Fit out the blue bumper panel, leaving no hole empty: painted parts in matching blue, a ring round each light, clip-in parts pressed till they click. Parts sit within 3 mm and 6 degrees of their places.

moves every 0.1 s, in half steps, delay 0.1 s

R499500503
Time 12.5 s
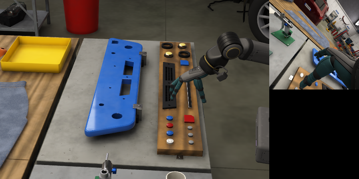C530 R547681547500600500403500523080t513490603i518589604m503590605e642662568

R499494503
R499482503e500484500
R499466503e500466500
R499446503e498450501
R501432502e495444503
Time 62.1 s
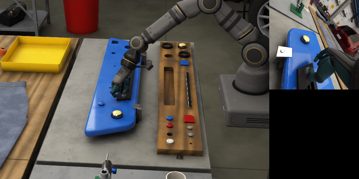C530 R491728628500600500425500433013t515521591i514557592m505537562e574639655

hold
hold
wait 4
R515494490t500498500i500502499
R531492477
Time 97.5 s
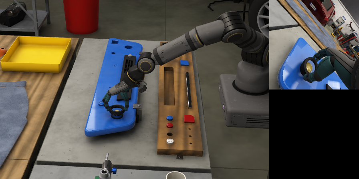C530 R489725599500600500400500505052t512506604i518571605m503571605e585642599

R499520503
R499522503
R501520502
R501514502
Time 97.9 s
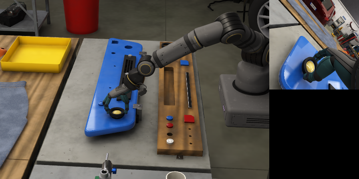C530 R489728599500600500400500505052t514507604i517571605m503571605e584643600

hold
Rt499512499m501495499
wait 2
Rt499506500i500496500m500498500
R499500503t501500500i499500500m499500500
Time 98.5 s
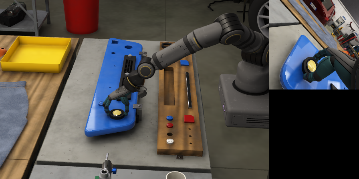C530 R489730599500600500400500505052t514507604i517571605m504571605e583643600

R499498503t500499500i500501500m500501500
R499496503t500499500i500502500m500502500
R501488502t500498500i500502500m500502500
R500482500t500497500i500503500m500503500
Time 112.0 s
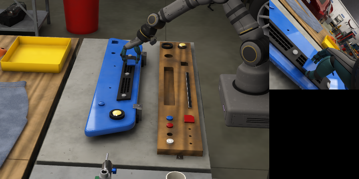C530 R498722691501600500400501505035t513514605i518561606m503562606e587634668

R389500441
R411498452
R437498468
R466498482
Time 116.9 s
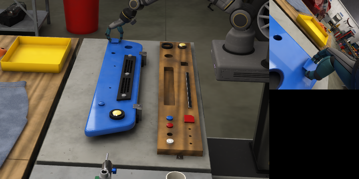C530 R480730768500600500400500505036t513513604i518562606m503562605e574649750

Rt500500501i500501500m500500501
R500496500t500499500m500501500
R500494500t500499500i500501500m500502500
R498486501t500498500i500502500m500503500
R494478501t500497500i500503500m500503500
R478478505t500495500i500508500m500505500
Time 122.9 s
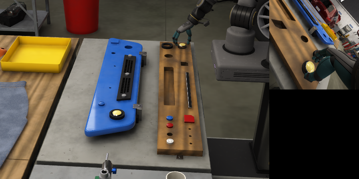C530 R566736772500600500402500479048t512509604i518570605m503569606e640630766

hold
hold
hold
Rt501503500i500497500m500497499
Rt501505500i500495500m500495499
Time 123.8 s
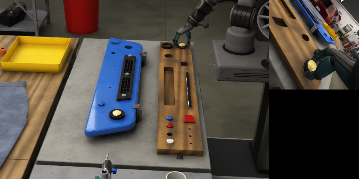C530 R566738772501600500402501479036t513515604i518564605m503563605e640631768

Rt500499500i500496500
Ri500496500m500501500
Ri500495500m500501500
Rt500504500i500499500m500499500
Rt501509499i499497499m500496499
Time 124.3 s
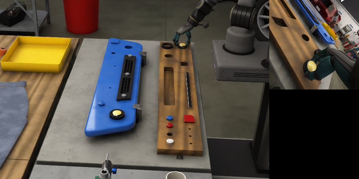C530 R566737772500600500402500479036t512513604i518560605m503562605e640631768

hold
Rt501507499
R498490501t501508499
R498478501t501509499i500496499
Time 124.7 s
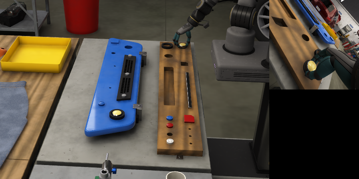C530 R566737772500600500402500479033t513514604i517560605m503561605e640631768

R498454501t500509499
R495434498i500495499m500496499
R473416492t500509499
R446410483t500511498i500494499m500495499
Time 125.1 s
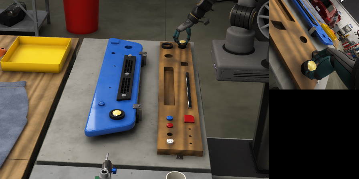C530 R566732773500600500402500479033t513515604i518560605m503562605e640627762

R412428474t501512498i500493499
R387452470m501494499
R370478465
R363490464
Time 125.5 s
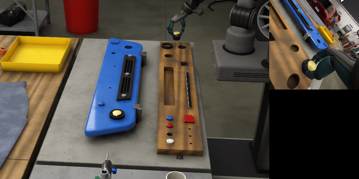C530 R555720770501600500402501480033t513515604i518560605m503561606e633621754

R362498462m500494498
R362500462
R362500462
R362500462
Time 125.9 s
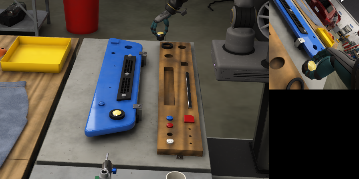C530 R534719764501600500402501479033t513515604i518560605m503561606e618623757

R362500462501500502500
R365502463
R378508467
R397516473
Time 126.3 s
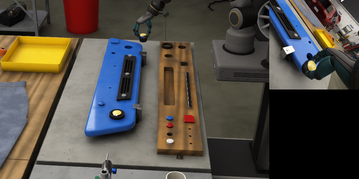C530 R512719758501600499402501479033t513515604i518560605m503561606e601628756

R427524482
R454526490
R478520496
hold
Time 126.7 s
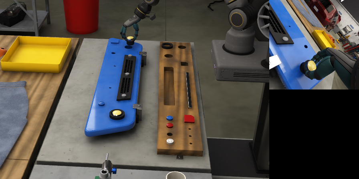C530 R499722754501600500402501479033t513515604i518560605m503561606e590634754

hold
R500502500
hold
hold
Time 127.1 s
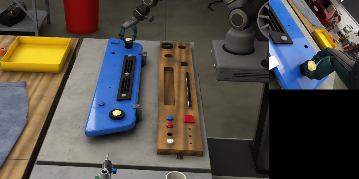C530 R497723754500600500402500479033t513515604i518560605m503561606e588635754

hold
R500502500
R498504501
R498510501
R498514501
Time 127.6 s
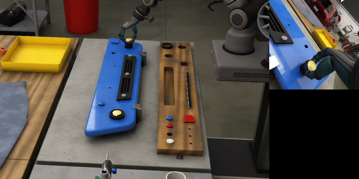C530 R497724754500600500402500479033t513515604i518560605m503561606e588635754

R500520500
R500524500
R500526500
R500526500
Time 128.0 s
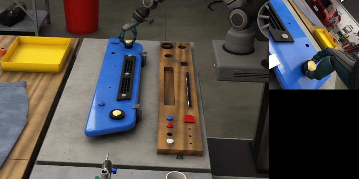C530 R497726754500600500402500479033t513515604i518560605m503561606e587637755

R500518500
hold
hold
hold
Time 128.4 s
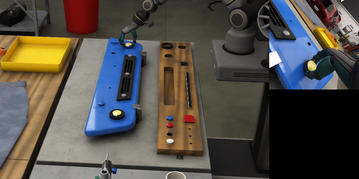C530 R497730754500600500402500479033t513515604i518560605m503561606e586638756

hold
hold
R502502499
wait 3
R501500502t500509499i500495499m500495499
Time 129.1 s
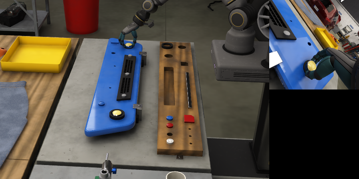C530 R497730753500600500402500479033t513515604i518560605m503561606e586638756

R501498502t500503500i500498500m500498500
Rt500499500i500501500m500501500
R500494500t500499500i500501500m500502500
R500488500t500498500i500502500m500502500
R503478501t500498500i500502500m500503500
R514466506500502500500t500495500i500507500m500506500
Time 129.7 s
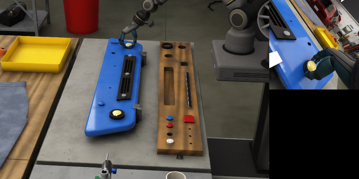C530 R498729754500600500402500479036t513513605i518562605m503563606e587638756

R533460512500504500500t500490500i500512500m500511500
R563466525500510500500t500486500i500516500m500515500
R591480535500514500500t500490500
R613492542500518500500m500506499
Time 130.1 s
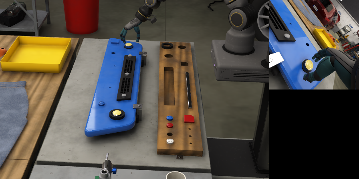C530 R502724755500600500402500481057t512504605i518574606m503574606e591633755

R622500546500518500500
R625502547499520498500
R625504547499520498500
R624508545499520498500
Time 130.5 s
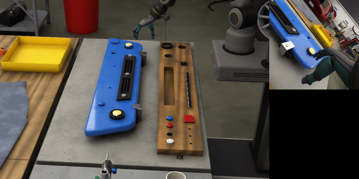C530 R517723761499600500401499490069t512499605i518580606m503580605e605626757

R621514544500518500500
R610526541499516498500
R591536535499514498500
R562542524
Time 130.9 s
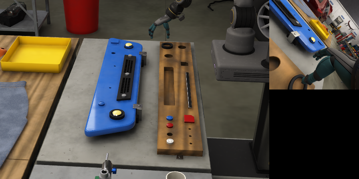C530 R539725769499600500400499501069t512498605i518580606m503580605e620624759

R536540513
R516530505500502500500
hold
hold
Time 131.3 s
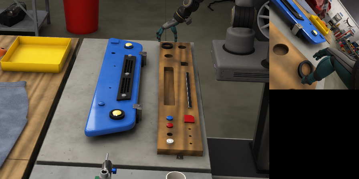C530 R547731772500600500400500505069t512498605i518580606m503580605e625626763

hold
hold
R498506501
R496512502
R496522502
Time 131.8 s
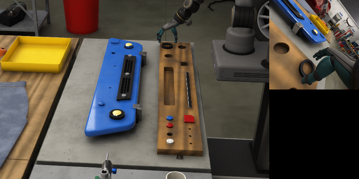C530 R547732772500600500400500506069t512498605i518580606m503580605e625627764

R496528502
R498526501
R498520501
hold
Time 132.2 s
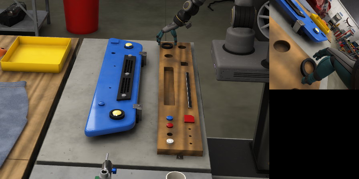C530 R547736772500600500400500506069t512498605i518580606m503580605e624629768

hold
hold
hold
Rt500504500i499496500m500495500
hold
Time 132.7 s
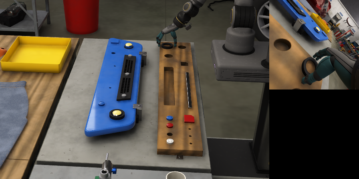C530 R547737772500600500400500506069t512499605i518580606m503580605e623630769

Rt500504500i500496500m500495500
Rt500504500i500496500m500495500
Ri500496500m500495500
Rt500504500i500496500m500495500
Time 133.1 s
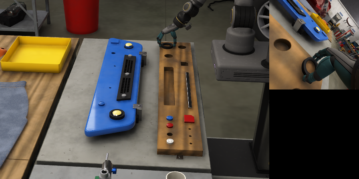C530 R547737772500600500400500506057t513504605i518574606m503573605e623630769

Ri500496500m500495500
Rt500499500i500496500m500501500
Rt500502500i500499500m501500500
Rt500508500i500498500m500498500
Rt501513500i500495500m500496500
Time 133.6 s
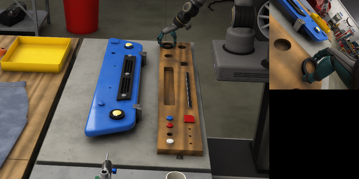C530 R547737772500600500400500506055t513504605i518571606m503571605e623630769

Rt501513500i500493500
R500494500i500492499m500494499
R500486500t500512499
R497468499
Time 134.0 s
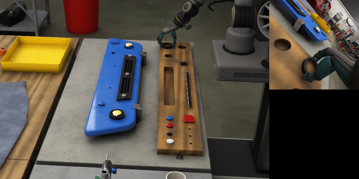C530 R547737772500600500400500506052t513506605i518571606m503571605e623630769

R495446498
R476432493
R444430480
R412444467
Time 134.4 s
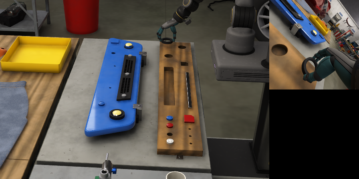C530 R545729772500600500400500506052t513506605i518570605m503570605e624626763

R388464455
R375480453
R370490451
R369496450
